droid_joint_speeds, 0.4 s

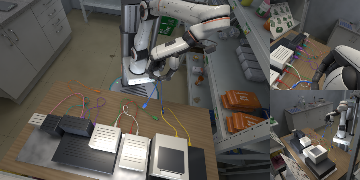R joints -12 4 72 -98 145 61, 531 -58 349, 24 -9 -97, -41 -91 -1, 0, tips 24 56 155, 27 75 157, 9 64 89, -15 61 79, -32 59 72. Torso joints 343. Base. Camera 866 -269 810, -54 18 -82, 23 97 5

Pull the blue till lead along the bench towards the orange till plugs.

[0.00, 0.04, -0.08, -0.07, 0.08, -0.10, 1.00, 0.000, 0.000, 0.000, 0.000, 0.000, 0.000, 0.000, 0.000, 0.000, 0.000, 0.000, 0.000, 0.000, 0.000, 0.000, 0.000, 0.000, 0.000, 0.000]
